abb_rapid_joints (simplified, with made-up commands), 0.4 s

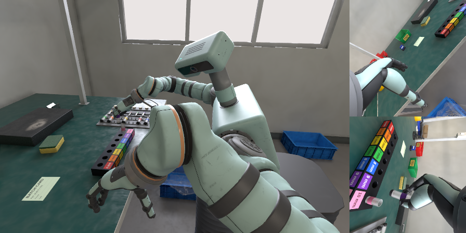R joints 105 54 -56 121 74 -99 46, 613 -47 127, 61 -30 -73, 51 86 7, 5, tips 13 27 104, 13 51 105, 6 37 53. L joints -44 74 108 128 139 -103 53, 355 434 194, 0 0 -100, -100 0 0, 81, tips 13 10 103, 18 -89 104, 3 -90 105. Torso joints 47. Base. Camera 224 648 494, 17 -88 -44, -98 -19 1
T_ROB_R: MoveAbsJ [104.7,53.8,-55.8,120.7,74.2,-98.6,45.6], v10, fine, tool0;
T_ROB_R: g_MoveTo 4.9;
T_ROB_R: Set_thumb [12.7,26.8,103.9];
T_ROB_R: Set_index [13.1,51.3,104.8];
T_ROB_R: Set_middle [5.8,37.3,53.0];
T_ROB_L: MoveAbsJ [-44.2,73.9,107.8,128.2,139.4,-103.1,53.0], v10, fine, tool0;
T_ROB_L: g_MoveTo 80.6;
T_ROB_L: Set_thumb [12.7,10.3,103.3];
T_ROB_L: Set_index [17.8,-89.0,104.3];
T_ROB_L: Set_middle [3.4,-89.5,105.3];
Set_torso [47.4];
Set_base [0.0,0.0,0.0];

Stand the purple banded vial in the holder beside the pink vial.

T_ROB_R: MoveAbsJ [100.9,49.8,-61.5,123.8,63.6,-99.9,43.7], v150, fine, tool0;
T_ROB_R: g_MoveTo 0.0;
T_ROB_R: Set_thumb [14.6,41.7,98.9];
T_ROB_R: Set_index [15.5,37.2,99.7];
T_ROB_R: Set_middle [5.8,36.9,53.3];
T_ROB_L: MoveAbsJ [-44.2,73.8,107.9,128.2,139.4,-103.1,53.0], v10, fine, tool0;
